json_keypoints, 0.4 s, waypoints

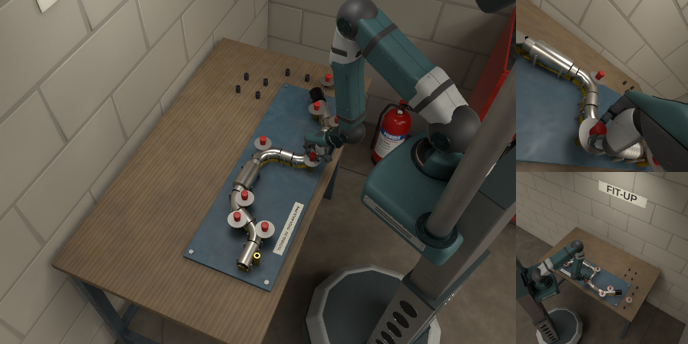R 430 32 938, 1 0 -100, 100 4 1, 8, tips 17 30 124, 16 61 126, 7 45 63. Base. Camera -205 808 2162, 46 -39 -80, -65 -76 0
{"arm": {"points": [429.0, 31.5, 1058.1, 416.3, 31.2, 938.0, 443.9, 32.4, 938.2], "thumb": [16.7, 30.2, 124.3], "index": [16.4, 60.5, 125.6], "middle": [6.5, 45.1, 62.6]}, "base": [0.0, 0.0, 0.000]}

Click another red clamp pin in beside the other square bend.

{"arm": {"points": [428.5, 31.7, 1040.4, 418.8, 31.4, 920.4, 438.8, 32.3, 920.4], "thumb": [17.2, 45.2, 120.3], "index": [17.9, 45.3, 120.0], "middle": [6.5, 44.6, 63.3]}}
